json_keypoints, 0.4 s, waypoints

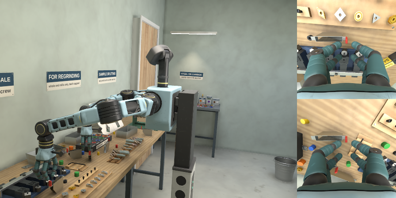R 470 139 104, -1 -1 -100, -42 91 0, 22, tips 18 -19 131, 19 19 131, -19 19 131, -19 -19 131. L 434 536 104, 0 0 -100, -8 100 0, 22, tips 19 19 131, 19 -19 131, -19 -19 131, -19 19 131. Base. Camera -296 1414 623, 29 -95 -14, -95 -30 5
{"right": {"points": [471.0, 139.6, 224.1, 479.2, 119.5, 104.2, 461.5, 157.9, 104.0], "thumb": [18.3, -19.2, 131.2], "index": [18.6, 19.2, 131.4], "middle": [-18.6, 18.6, 131.2], "ring": [-18.6, -19.0, 131.5]}, "left": {"points": [434.6, 535.5, 224.0, 432.4, 556.7, 104.1, 435.6, 515.0, 104.0], "thumb": [18.9, 19.0, 130.9], "index": [18.6, -19.0, 130.6], "middle": [-18.6, -19.3, 130.8], "ring": [-18.6, 19.0, 131.1]}, "base": [0.0, 0.0, 0.000]}

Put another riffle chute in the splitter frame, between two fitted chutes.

{"right": {"points": [470.5, 137.7, 219.3, 478.8, 117.7, 99.4, 461.1, 156.0, 99.2], "index": [18.6, 19.1, 131.4], "middle": [-18.6, 18.9, 131.3], "ring": [-18.6, -18.9, 131.5]}, "left": {"points": [433.8, 534.7, 219.4, 431.9, 555.8, 99.5, 435.1, 514.0, 99.4], "thumb": [18.8, 18.8, 130.9], "index": [18.6, -19.1, 130.5], "middle": [-18.6, -18.5, 130.7], "ring": [-18.6, 19.1, 131.0]}, "base": [0.0, 0.1, 0.000]}
